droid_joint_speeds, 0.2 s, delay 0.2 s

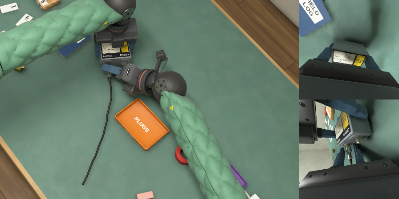R joints 69 50 -76 87 -58 41 -170, 925 -210 30, 31 81 -50, 22 -57 -79, 28. L joints 89 -11 -97 31 -81 86 -117, 990 -205 29, -7 -3 -100, 38 -93 0, 85. Torso joints 554. Camera 286 -304 1184, 45 -3 -89, 21 -97 13

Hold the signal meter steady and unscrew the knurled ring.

[0.38, 0.02, -0.43, 0.18, -0.82, -0.07, 0.45, 1.00, 0.00, 0.00, 0.00, 0.00, 0.00, 0.00, 0.00, 0.32, 0.001]
